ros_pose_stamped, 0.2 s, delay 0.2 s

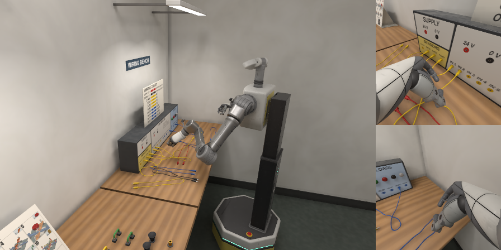R 482 -397 184, 35 49 -80, 82 -58 0, 12, tips 16 31 123, 18 71 124, 7 47 80, -11 43 71. L 586 291 113, 52 -28 -81, -29 -95 14, 12, tips 16 -31 122, 18 -71 124, 7 -47 80, -11 -43 71. Base. Camera -338 1660 932, 46 -81 -37, -86 -50 2
right_pose: {position: {x: 0.4818, y: -0.3970, z: 0.1836}, orientation: {x: -0.842, y: -0.437, z: -0.281, w: 0.146}}
right_gripper: {position: 0.0120}
right_thumb: {thumb_x: 0.0164, thumb_y: 0.0308, thumb_z: 0.1226}
right_index: {index_x: 0.0180, index_y: 0.0707, index_z: 0.1236}
right_middle: {middle_x: 0.0069, middle_y: 0.0472, middle_z: 0.0798}
right_ring: {ring_x: -0.0107, ring_y: 0.0433, ring_z: 0.0712}
left_pose: {position: {x: 0.5861, y: 0.2906, z: 0.1130}, orientation: {x: 0.943, y: -0.119, z: 0.292, w: 0.111}}
left_gripper: {position: 0.0117}
left_thumb: {thumb_x: 0.0164, thumb_y: -0.0308, thumb_z: 0.1220}
left_index: {index_x: 0.0181, index_y: -0.0707, index_z: 0.1236}
left_middle: {middle_x: 0.0071, middle_y: -0.0467, middle_z: 0.0798}
left_ring: {ring_x: -0.0107, ring_y: -0.0435, ring_z: 0.0713}
base: {forward: 0.0000, left: 0.0000, turn_left: 0.000}

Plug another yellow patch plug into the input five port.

right_pose: {position: {x: 0.4817, y: -0.3972, z: 0.1835}, orientation: {x: -0.842, y: -0.437, z: -0.281, w: 0.145}}
right_gripper: {position: 0.0123}
right_thumb: {thumb_x: 0.0165, thumb_y: 0.0304, thumb_z: 0.1226}
right_index: {index_x: 0.0180, index_y: 0.0705, index_z: 0.1235}
right_middle: {middle_x: 0.0069, middle_y: 0.0473, middle_z: 0.0800}
right_ring: {ring_x: -0.0107, ring_y: 0.0433, ring_z: 0.0708}
left_pose: {position: {x: 0.5856, y: 0.1759, z: 0.1096}, orientation: {x: 0.908, y: -0.279, z: 0.279, w: 0.142}}
left_gripper: {position: 0.0116}
left_thumb: {thumb_x: 0.0166, thumb_y: -0.0312, thumb_z: 0.1220}
left_index: {index_x: 0.0180, index_y: -0.0704, index_z: 0.1236}
left_middle: {middle_x: 0.0071, middle_y: -0.0468, middle_z: 0.0800}
left_ring: {ring_x: -0.0107, ring_y: -0.0430, ring_z: 0.0709}
